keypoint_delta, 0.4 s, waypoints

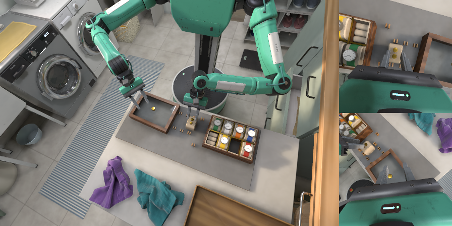R -213 687 395, 35 78 -51, -82 0 -57, 43. L 28 785 355, -18 85 -50, -94 0 35, 30. Camera 884, -10 89 44, 99 12 0

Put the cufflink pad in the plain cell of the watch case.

R501500500 L501522500
